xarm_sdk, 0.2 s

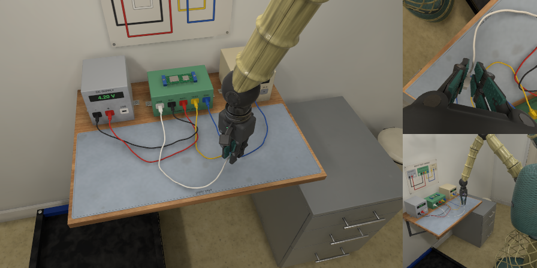R 593 -377 81, -1 -1 -100, 100 0 -1, 15. Camera 289 66 755, 46 -48 -75, -71 -70 1
arm.set_servo_cartesian([593.0, -377.2, 81.4, -179.3, 0.5, 90.2])
arm.set_gripper_position(114)

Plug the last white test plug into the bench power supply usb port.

arm.set_servo_cartesian([644.7, -351.3, 93.0, -179.4, 0.0, 102.7])
arm.set_gripper_position(3)
